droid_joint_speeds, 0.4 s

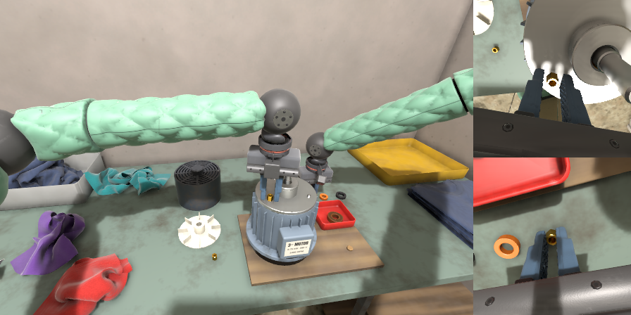R joints -42 122 14 110 104 -52 45, 668 -523 17, 0 0 -100, 24 97 0, 12. L joints 96 2 -86 107 97 -92 -108, 527 -269 208, 0 0 -100, -54 -84 0, 21. Torso joints 623. Camera 148 -39 567, 81 -31 -50, -36 -93 0

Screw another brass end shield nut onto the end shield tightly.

[0.00, 0.00, 0.00, 0.00, 0.00, 0.00, 0.00, 1.00, 0.07, 0.01, -0.06, 0.00, 0.05, 0.08, 2.04, 0.81, 0.000]
